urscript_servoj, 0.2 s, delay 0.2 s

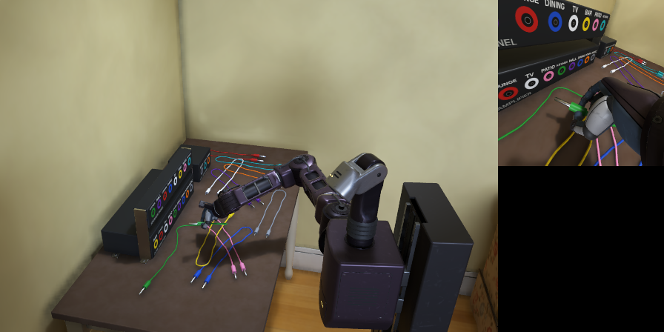R joints 92 82 -111 106 38 -67 132, 483 -471 65, 44 7 -89, 16 -99 0, 3, tips 16 26 90, 16 47 91, 5 38 53, -9 36 47, -18 35 42. Torso joints 577. Base. Camera 280 886 1054, 3 -88 -48, -100 -4 1
servoj([1.6135, 1.4278, -1.9321, 1.8413, 0.6638, -1.1646, 2.3026])
rq_move(244)
set_thumb([0.016, 0.026, 0.090])
set_index([0.016, 0.047, 0.091])
set_middle([0.005, 0.038, 0.053])
set_ring([-0.009, 0.036, 0.047])
set_little([-0.018, 0.035, 0.042])
set_torso([0.577])
set_base([0.000, 0.000, 0.0000])

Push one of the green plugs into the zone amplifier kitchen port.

servoj([1.5936, 1.2960, -1.9598, 1.4942, 0.7616, -1.1676, 2.3823])
rq_move(255)
set_thumb([0.017, 0.039, 0.084])
set_index([0.018, 0.035, 0.084])
set_middle([0.005, 0.037, 0.053])
set_ring([-0.008, 0.036, 0.047])
